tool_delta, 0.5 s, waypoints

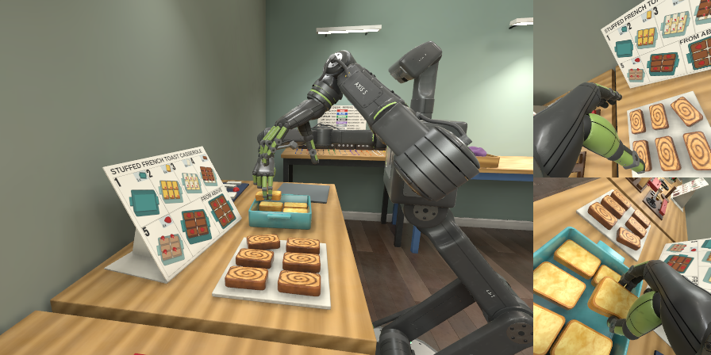R 8 295 998, 1 100 1, -13 1 -99, 47, tips 15 16 124, 23 79 125, 7 77 125, -10 40 64, -22 39 58. L 55 108 648, -1 100 1, 99 1 13, 96, tips 15 12 123, 21 -106 124, 4 -106 125, -13 -107 122, -28 -104 102. Base. Camera 1247, 0 23 97, 100 0 0

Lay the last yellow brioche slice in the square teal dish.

R500499506500500500498t500502500i500499500m500499499r500500500l500500500 L500500500500500500500 B500500500
